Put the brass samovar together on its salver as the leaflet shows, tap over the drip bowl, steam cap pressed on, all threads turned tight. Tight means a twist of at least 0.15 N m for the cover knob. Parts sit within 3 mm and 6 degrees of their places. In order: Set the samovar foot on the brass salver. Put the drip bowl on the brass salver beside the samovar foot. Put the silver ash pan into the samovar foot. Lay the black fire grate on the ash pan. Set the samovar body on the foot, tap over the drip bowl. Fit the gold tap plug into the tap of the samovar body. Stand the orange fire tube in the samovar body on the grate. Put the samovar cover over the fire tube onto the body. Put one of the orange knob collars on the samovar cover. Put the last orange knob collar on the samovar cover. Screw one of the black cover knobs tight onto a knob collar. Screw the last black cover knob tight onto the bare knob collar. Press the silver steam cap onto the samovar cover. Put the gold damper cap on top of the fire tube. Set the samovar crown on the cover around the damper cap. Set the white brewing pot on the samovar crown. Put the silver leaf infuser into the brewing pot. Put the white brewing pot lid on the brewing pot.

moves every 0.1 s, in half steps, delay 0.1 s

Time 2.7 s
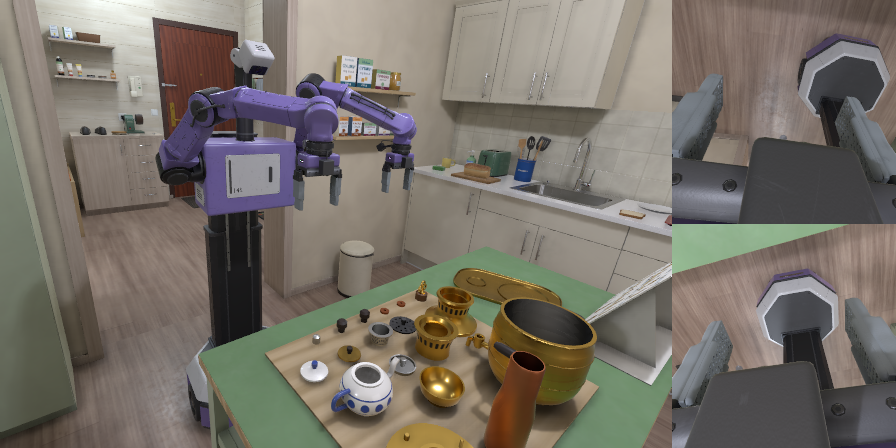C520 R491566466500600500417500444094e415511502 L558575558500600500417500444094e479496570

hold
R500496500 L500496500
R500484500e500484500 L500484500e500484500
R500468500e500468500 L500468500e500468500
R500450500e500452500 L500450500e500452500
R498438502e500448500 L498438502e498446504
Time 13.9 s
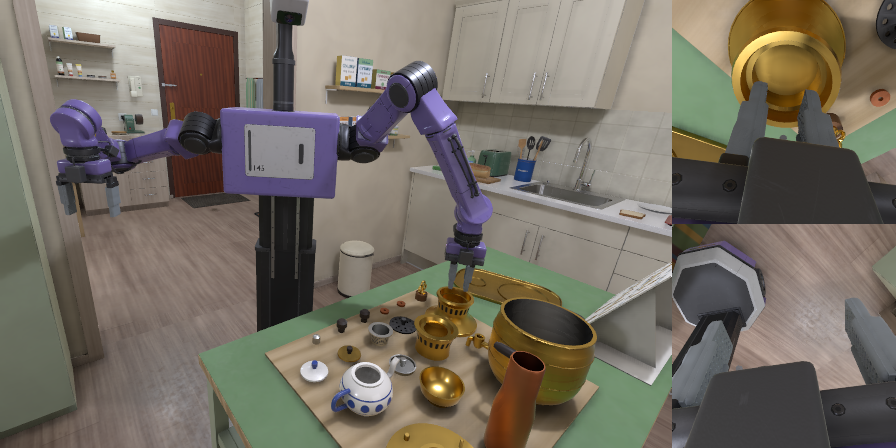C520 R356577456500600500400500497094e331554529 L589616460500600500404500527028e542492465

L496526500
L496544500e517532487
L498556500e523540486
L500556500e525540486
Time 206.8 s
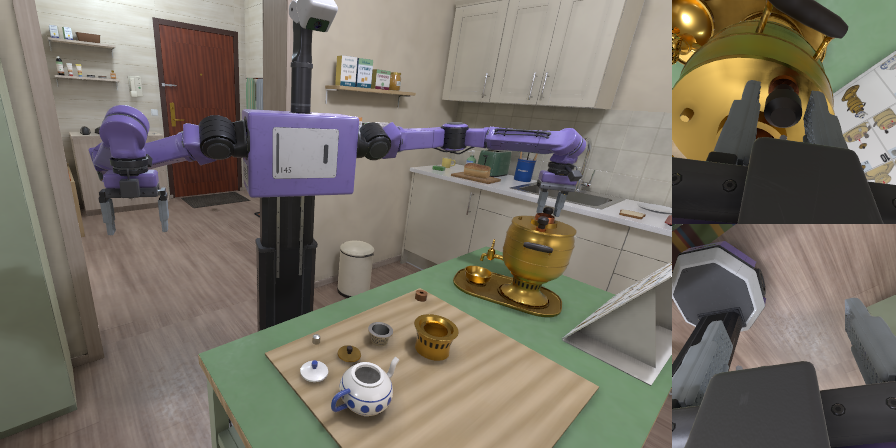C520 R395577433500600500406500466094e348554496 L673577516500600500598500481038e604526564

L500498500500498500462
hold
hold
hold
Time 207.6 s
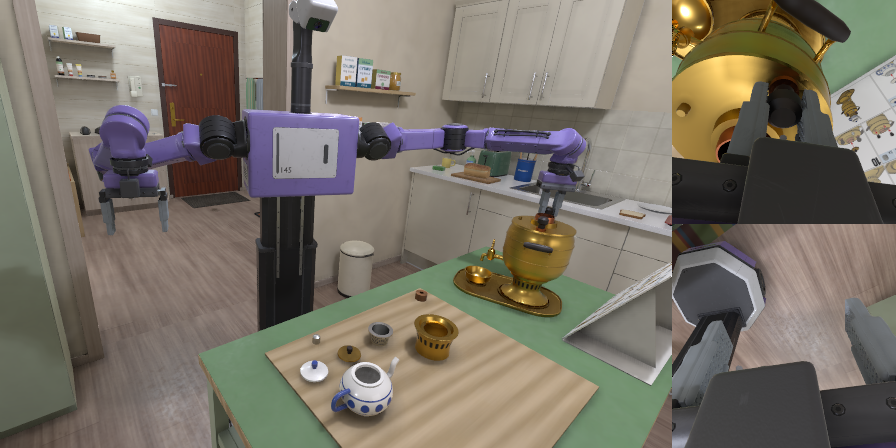C520 R395577433500600500406500466094e348554496 L673577516500600500594500465026e604527564

L500500500500620500500
L498500500500622500500
L498500500500622500500
L498500500500622500500
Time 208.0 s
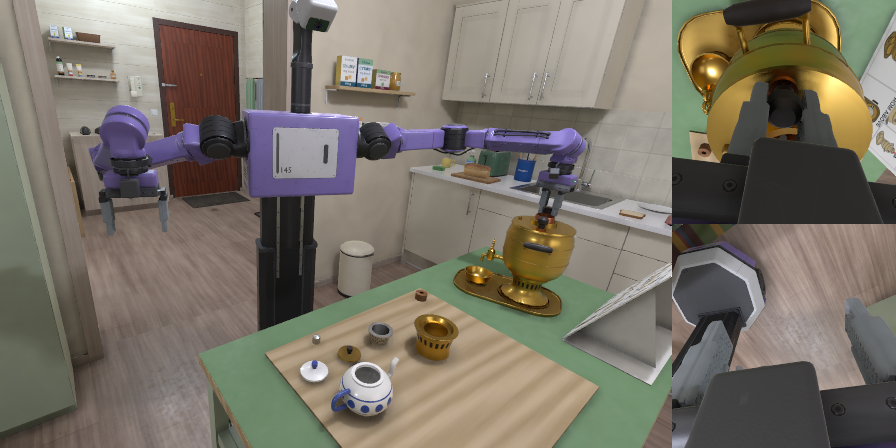C520 R395577433500600500406500466094e348554496 L673577516500600500548500412026e604527564

L500500500500622500500
L500500500500622500500
L500500500498622500500
L500500500498622500500
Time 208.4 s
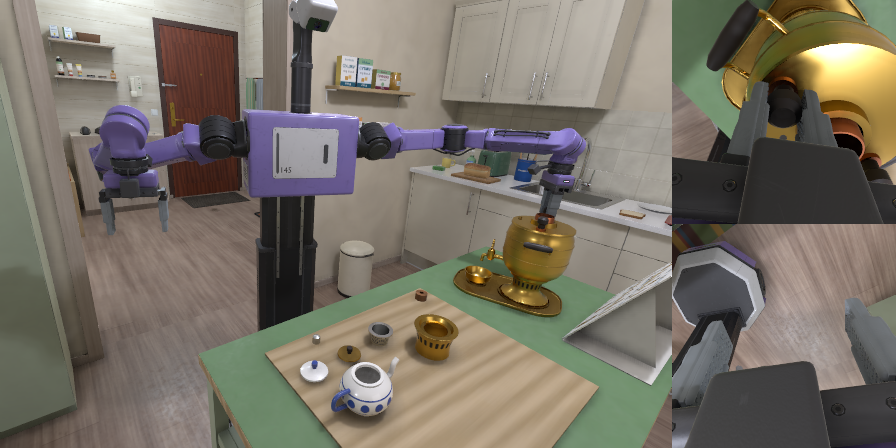C520 R395577433500600500406500466094e348554496 L673577516500600500478500402026e604527564

L500500500498622500500
L500500500500622500500
L500500500500620500500
L500502500500610500500
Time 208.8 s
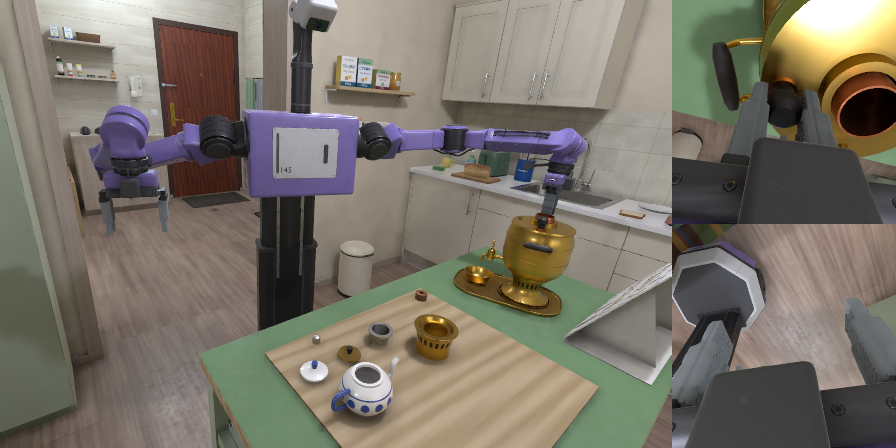C520 R395577433500600500406500466094e348554496 L673577516500600500419500441026e604527564

L500502500500598500500
L500502502500588500500
L500502502500586500500
L500502502500586500500
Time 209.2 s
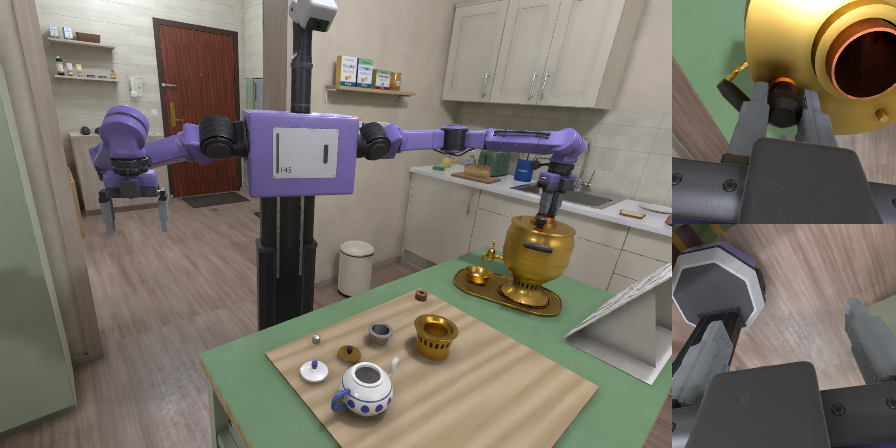C520 R395577433500600500406500466094e348554496 L673577516500600500400500492026e604527564

L500502502500586500500
L500502502500586500500
L498502500500582500500
L496500500500558500500
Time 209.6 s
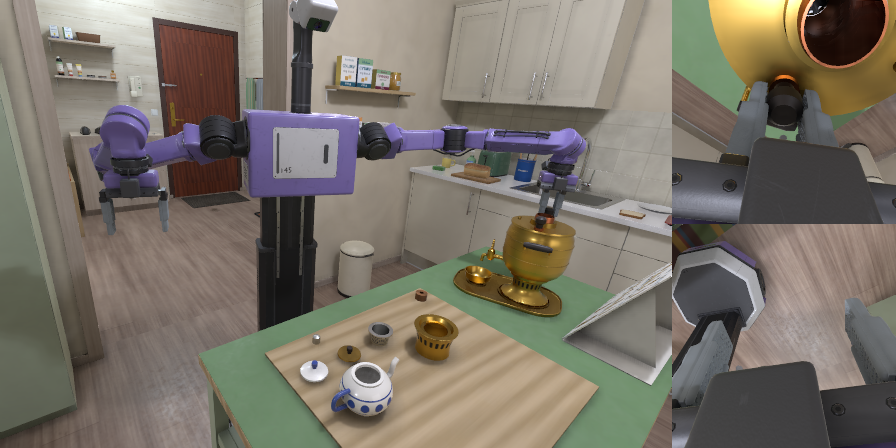C520 R395577433500600500406500466094e348554496 L673577517500600500409500541027e604527564

L496500498500532500500
hold
hold
hold
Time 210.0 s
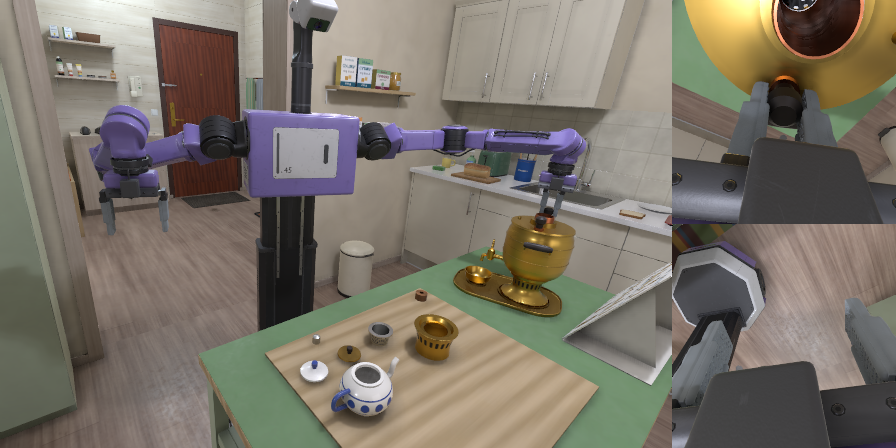C520 R395577433500600500406500466094e348554496 L673577516500600500415500553026e604527564

L496500504500492500500
L494500506500482500500
L491500507500478500500
L493500508500482500500
L496500506500488500500
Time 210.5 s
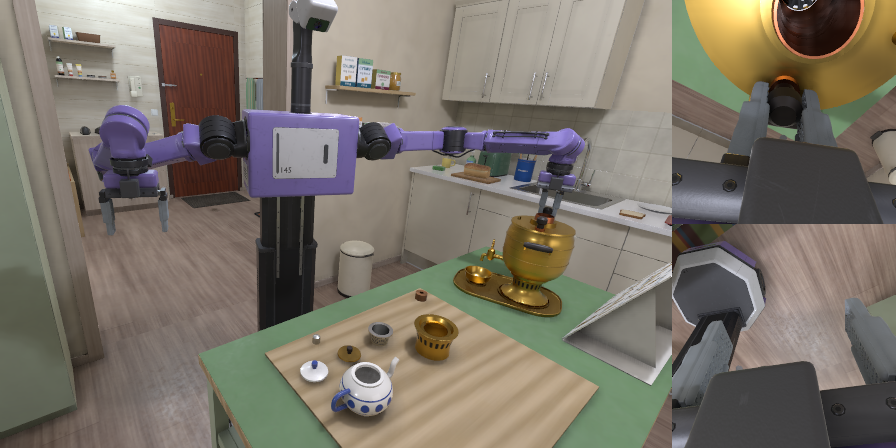C520 R395577433500600500406500466094e348554496 L672577517500600500411500546026e604529566

hold
hold
hold
L498500500500496500500
L498500500500494500500
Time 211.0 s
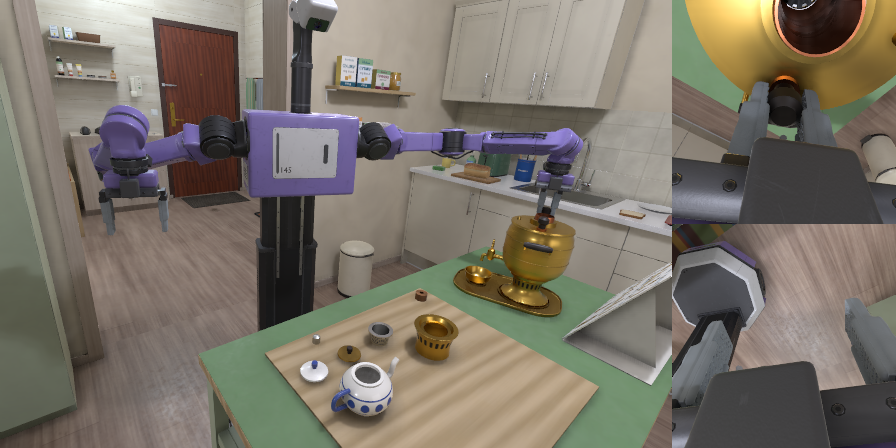C520 R395577433500600500406500466094e348554496 L672577518500600500409500542026e604530566

hold
hold
hold
L500500500500498500512
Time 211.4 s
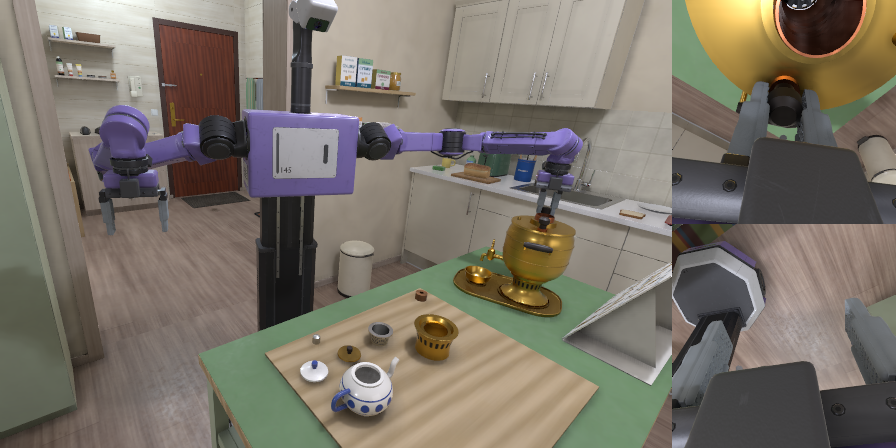C520 R395577433500600500406500466094e348554496 L671577518500600500408500540026e603530566

hold
hold
hold
L500498500
L500484500
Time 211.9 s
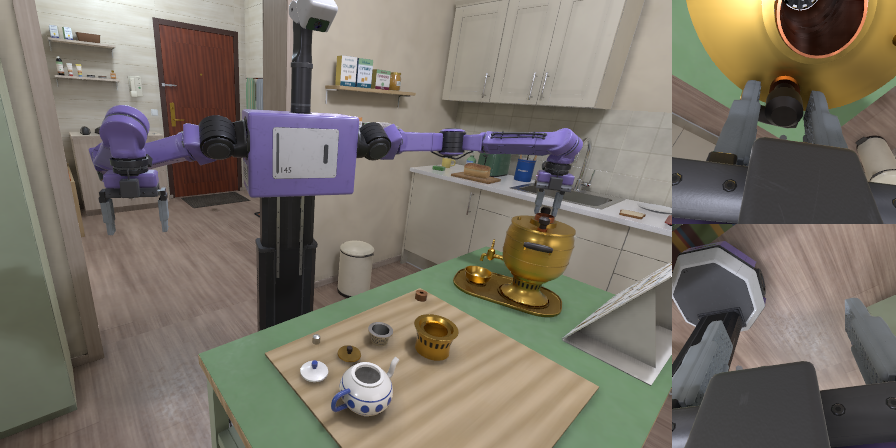C520 R395577433500600500406500466094e348554496 L672577518500600500408500539038e603530566

L498464500
L494432498
L486410493
L463410481500502500500
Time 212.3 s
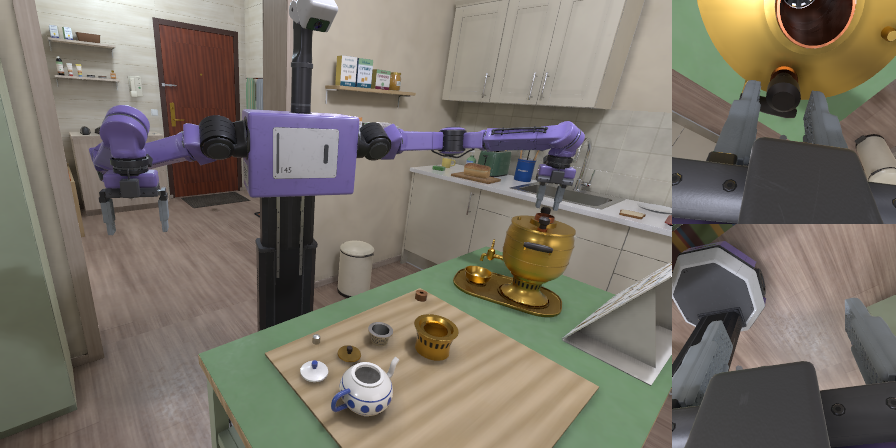C520 R395577433500600500406500466094e348554496 L671568518500600500408500539038e604528566

L438434469
L413476456500504502500
L397514448500504502497e494550530
L388538444500506502500e492550529
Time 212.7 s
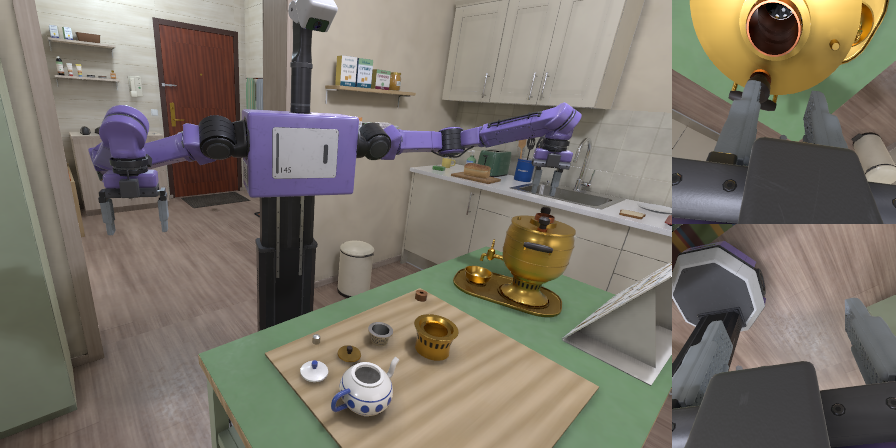C520 R395577433500600500406500466094e348554496 L658561511501600499409501541037e603533569

L384548444500506502500e490540527
L382550443500506502500
L382548441500506502500
L380548441500508502500
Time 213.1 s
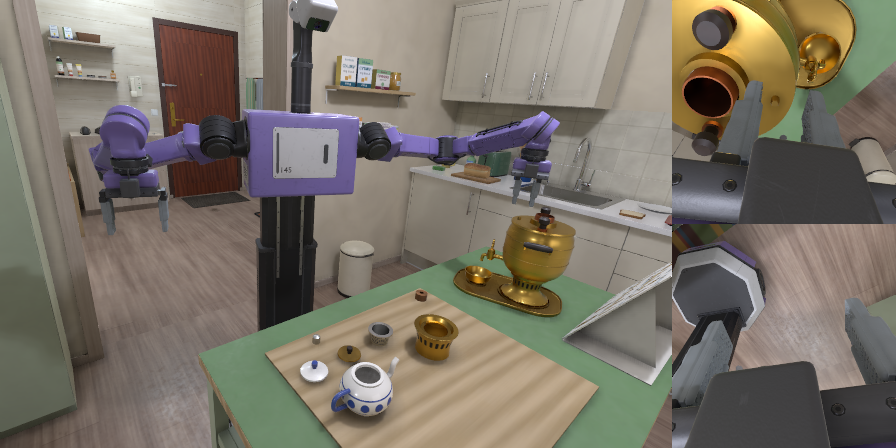C520 R395577433500600500406500466094e348554496 L639569501501600500410501544035e601539573

L382550441500508502500
L382552441500508504500
L382550441500506504500
L380550441500506502500
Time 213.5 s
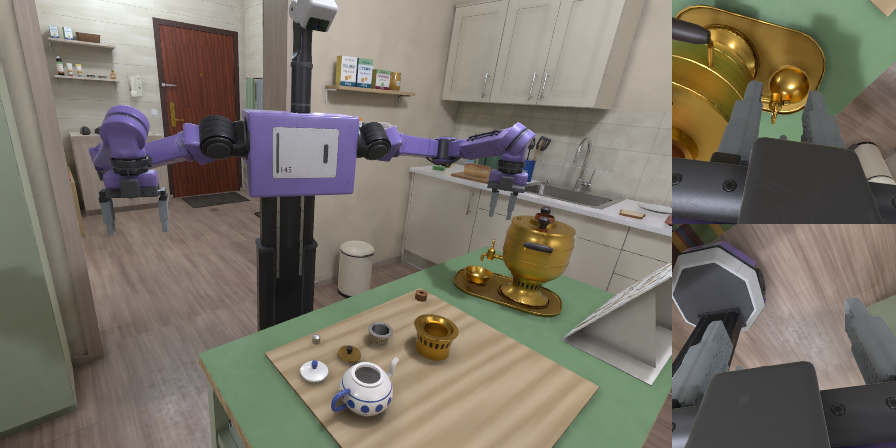C520 R395577433500600500406500466094e348554496 L619577492501600500412501548035e602538572

L380548441500506502500
L380550441500506502500
L382550441498508502500
L382550441498508502500
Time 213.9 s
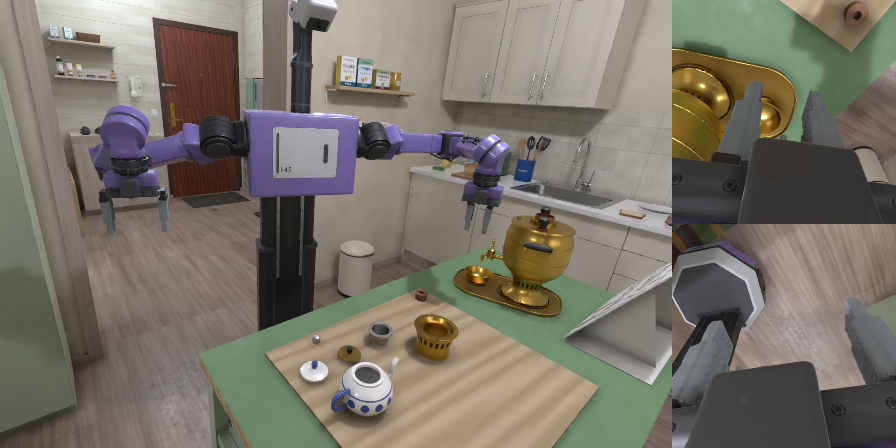C520 R395577433500600500406500466094e348554496 L599585482501600501414500551035e604530565

L382550441498508502500
L382550441500506502500
L380550441500506502500
L382548441498506502500
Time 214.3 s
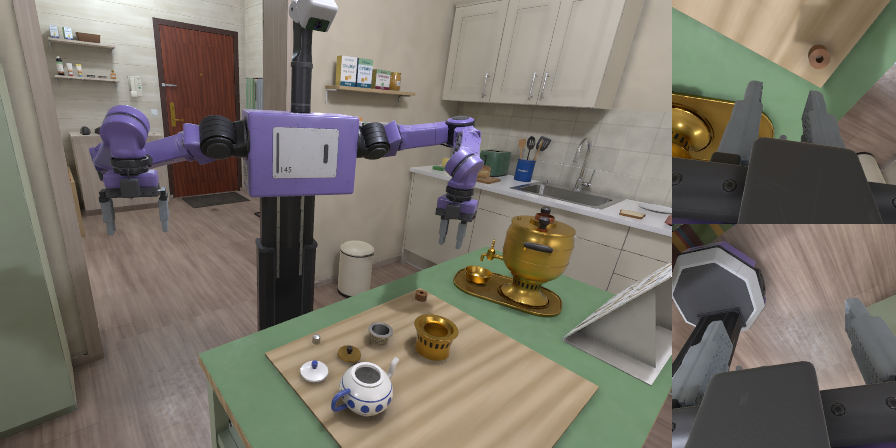C520 R395577433500600500406500466094e348554496 L579593472501600501416501554035e604517548

L380548441498508504500e477464378
L382548441498508504500e469480375
L380550441e461486375
L382550441498506502500e451494374
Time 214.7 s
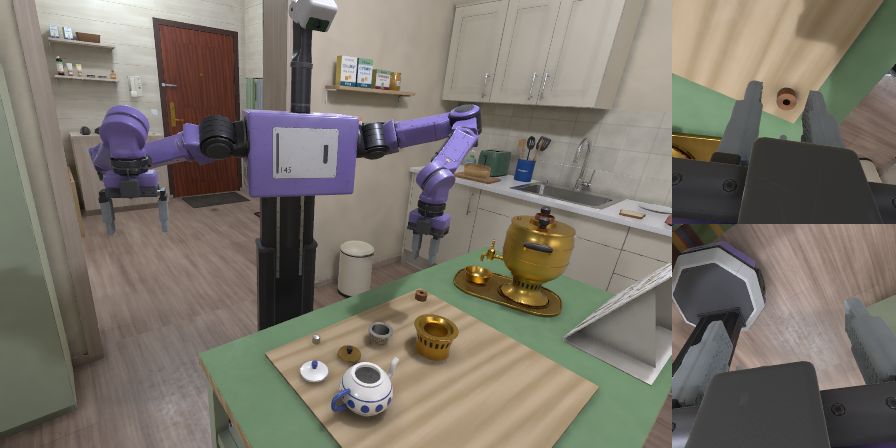C520 R395577433500600500406500466094e348554496 L559601462501600501418500558035e599511527

L380548441498506502500e443502378
L380548441498508502500e434512381
L380548441498508502500e430522389
L380550441
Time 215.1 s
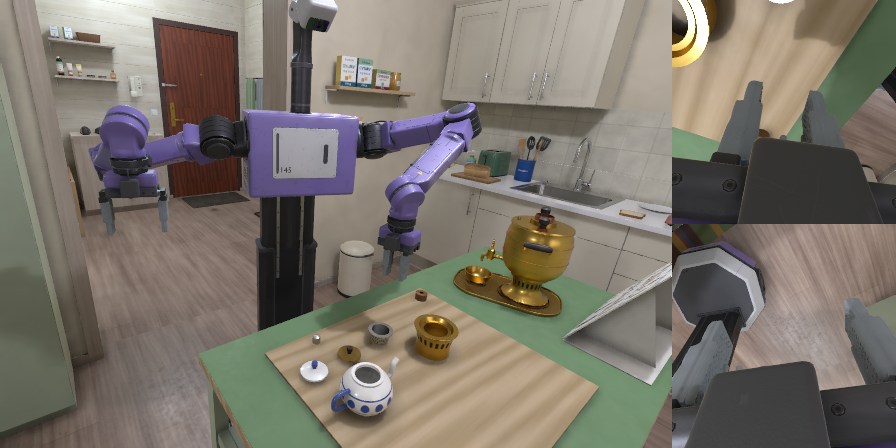C520 R395577433500600500406500466094e348554496 L540609452501600501421500561035e587512506

L380550441498506502500
L382548441498506502500e412540411
L382548441498508502500
L382548443500506502500
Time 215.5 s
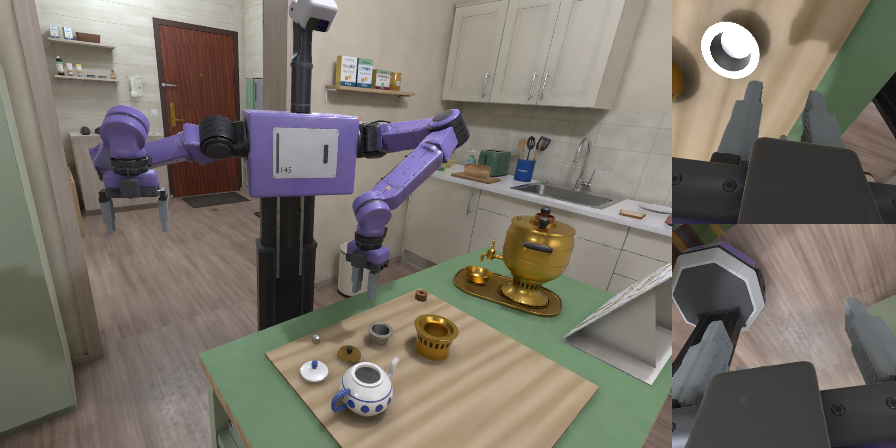C520 R395577433500600500406500466094e348554496 L520617442501600500423500564035e572518490

L384548444500506502500e400558437
L395548450498506502500
L413550458
L440550472
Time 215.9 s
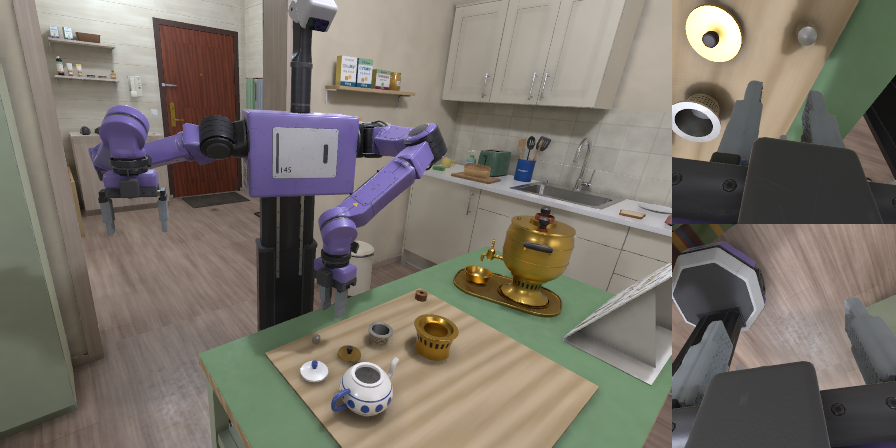C520 R395577433500600500406500466094e348554496 L502625433501600501425500567035e556527481

L461546481
L481536491
L490526495
hold
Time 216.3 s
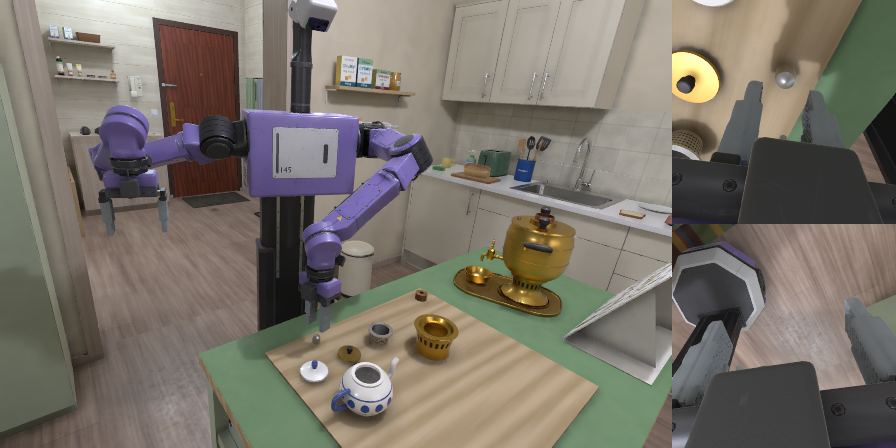C520 R395577433500600500406500466094e348554496 L497632431500600500425500567035e550533479

L498506500
hold
hold
L500516500
L498532500
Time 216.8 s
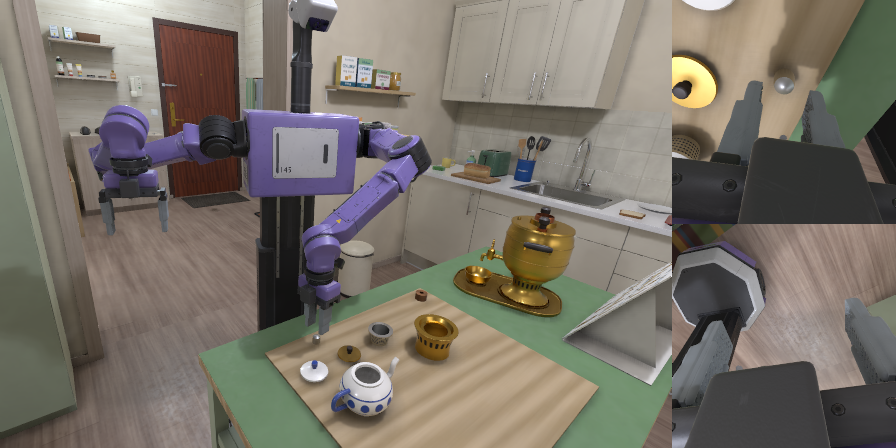C520 R395577433500600500406500466094e348554496 L496633431500600500425500567035e549534479

L498546502e490536499
L500546500
L500540502
L502528500
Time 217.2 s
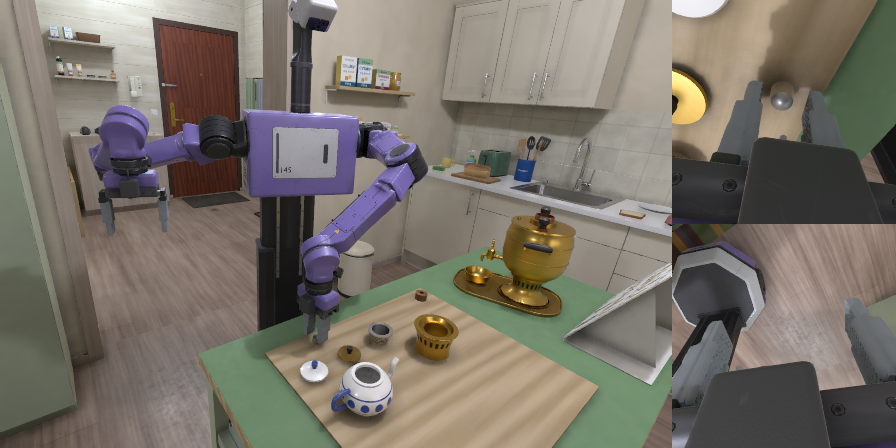C520 R395577433500600500406500466094e348554496 L496641431500600500425500567035e547539478

hold
hold
hold
L500500500500500500465
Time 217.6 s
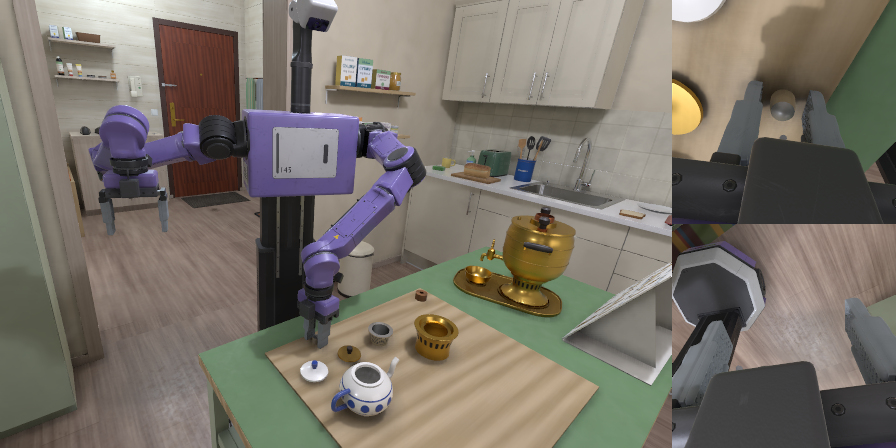C520 R395577433500600500406500466094e348554496 L496643431500600500425500567035e547540478

hold
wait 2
L500498500
L500484500
L502464502
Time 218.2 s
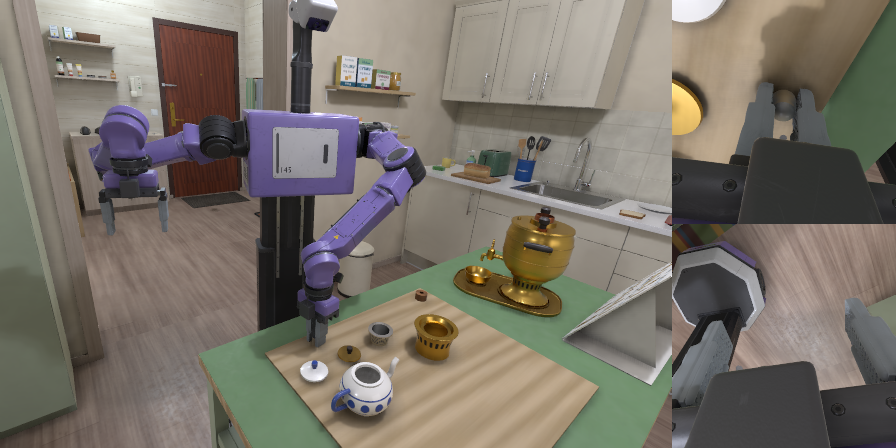C520 R395577433500600500406500466094e348554496 L496643431500600500425500567019e547540478

L515438509500498500500
L533420518500494500500e551438512
L562420533502486500500
L587430546502476500500
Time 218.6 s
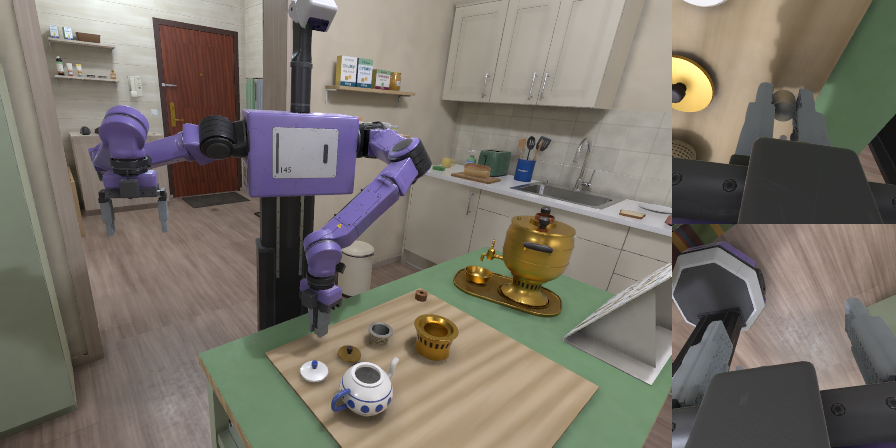C520 R395577433500600500406500466094e348554496 L499632433500600499424501565019e554530480

L606440556502468500500e597426549
L612446560502462500500e598434559
L614448562502460500500
L612448562502460500500
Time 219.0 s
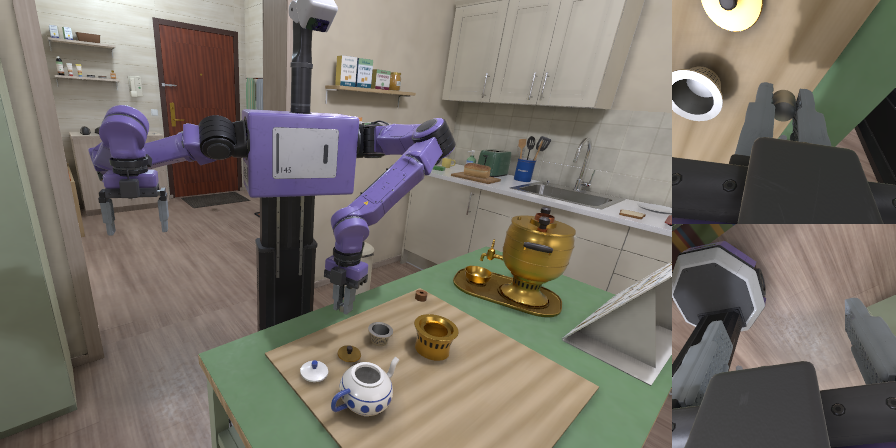C520 R395577433500600500406500466094e348554496 L516622441500600499413500550019e571518489

L612448562502460500500e582444584
L612448562502460500500e580454592
L614450562502460498500e577462602
L616448562502460498500e570466609
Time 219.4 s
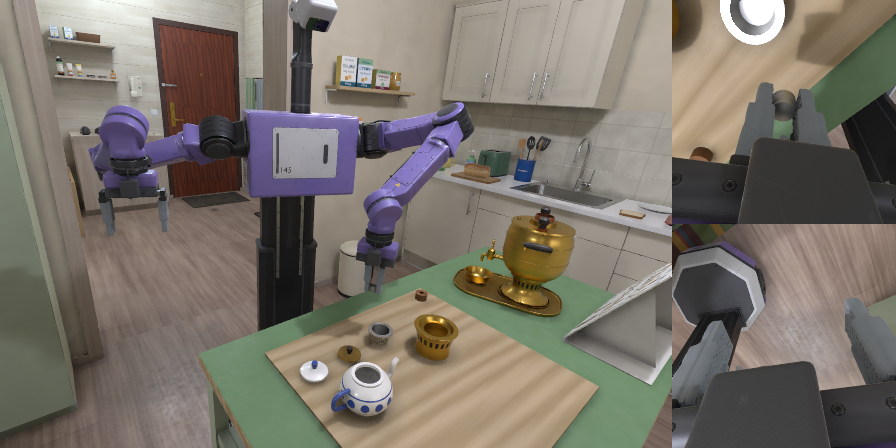C520 R395577433500600500406500466094e348554496 L536613452499600499404500529019e585509504

L614448562502460500500e562472615
L614448562502460500500e557480622
L612448562502460500500e551494626
L614450562502458498500e543504629
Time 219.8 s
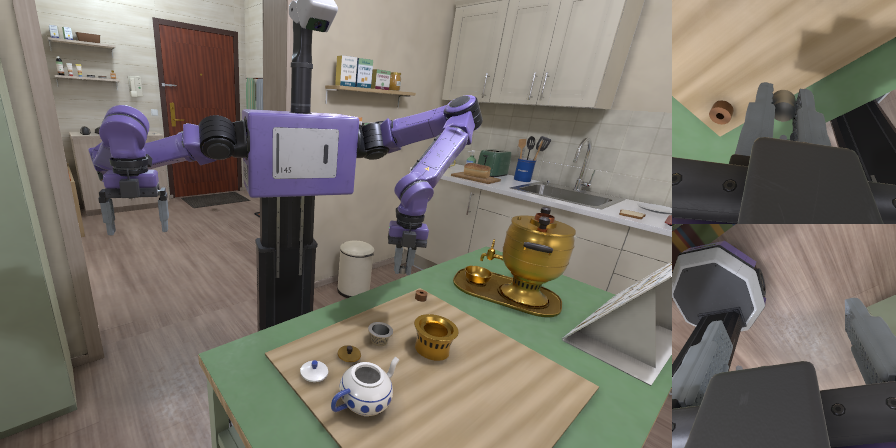C520 R395577433500600500406500466094e348554496 L555604462499600499400499506019e596506525

L614448560502458498500e535514629
L614450560502458498500e529528630
L612448562502460500500e521544628
L612450562502460498500e517568628
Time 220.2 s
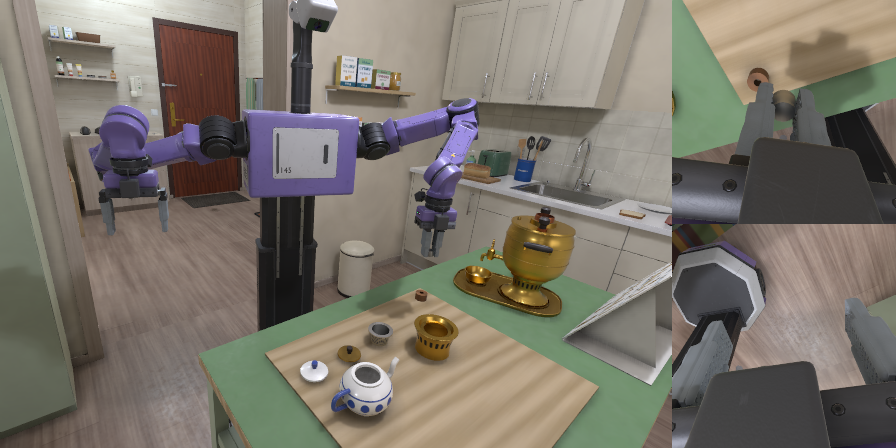C520 R395577433500600500406500466094e348554496 L574595472500600499402499481019e602510549

L610448562502460500500e511612619
L610450560504460498500
L610452560504460500500e495646576
L614452562504460498500e486610553
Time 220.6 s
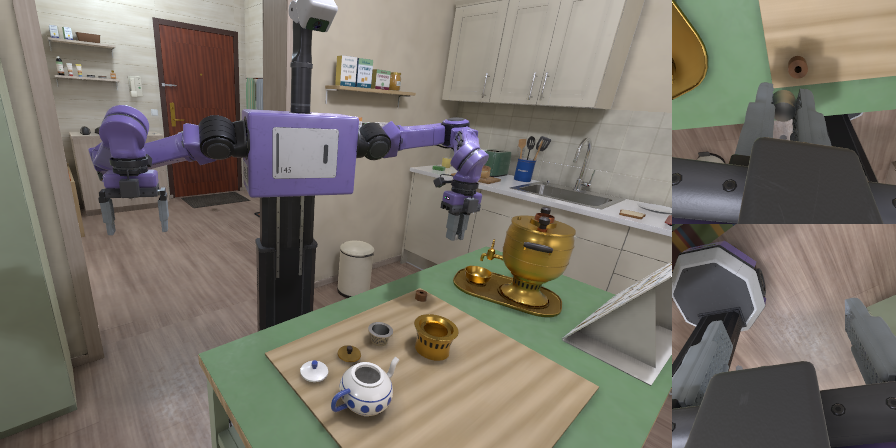C520 R395577433500600500406500466094e348554496 L593586482499600499409499459019e603532567

L616452566504460498500e481578543
L618450567504460498500e486538533
L614448562502460498500e488518525
L616450564502458498500
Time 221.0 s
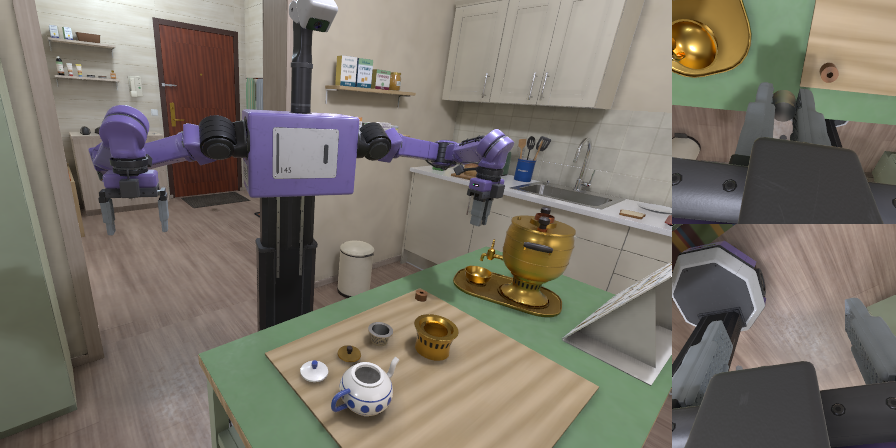C520 R395577433500600500406500466094e348554496 L612577492499600499421499439019e601543574

L614448562502458498500
L614450562502460498500
L612456560502462498500
L606466558502466498500
